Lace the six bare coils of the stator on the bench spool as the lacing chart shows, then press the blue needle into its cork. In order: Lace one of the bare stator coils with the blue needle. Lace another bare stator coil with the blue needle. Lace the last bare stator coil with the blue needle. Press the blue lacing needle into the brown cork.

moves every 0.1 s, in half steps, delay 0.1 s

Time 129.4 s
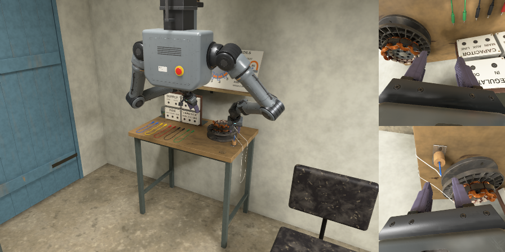C522 R576686700510586549402500519050e604613596 L510666745531587539438487578060e417627685

R494432465e522476474
R495430466e517480477
R494432465e514484480
R497454474
R499482491
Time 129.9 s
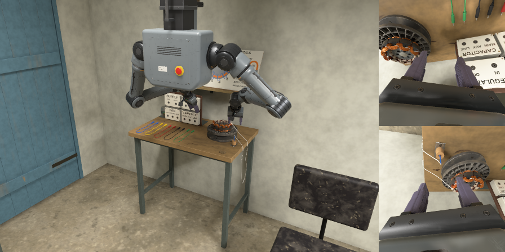C522 R574667691510586550402500519060e609607588 L510666745531587539438487578060e417627685

hold
hold
hold
hold
hold
hold
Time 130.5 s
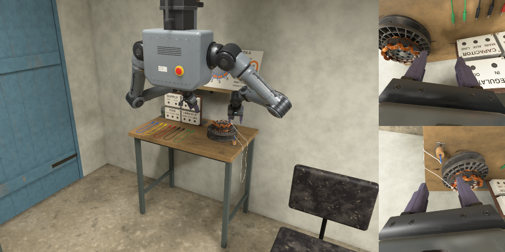C522 R574666690510587549402500519060e609607588 L510666745531587539438487578060e417627685

hold
hold
hold
hold
hold
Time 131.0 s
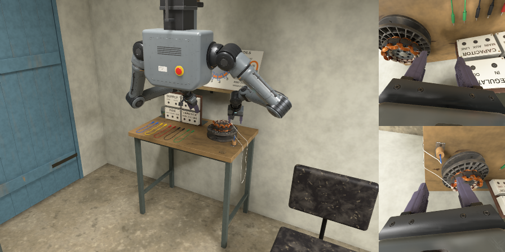C522 R574666690510587549402500519060e609607588 L510666745531587539438487578060e417627685

hold
hold
hold
hold
hold
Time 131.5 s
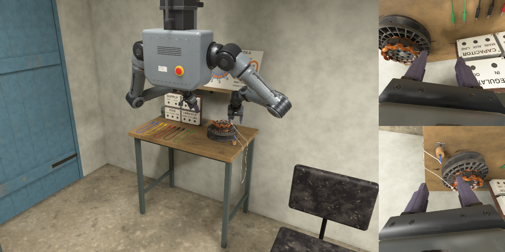C522 R574666690510587549402500519060e609607588 L510666745531587539438487578060e417627685

done
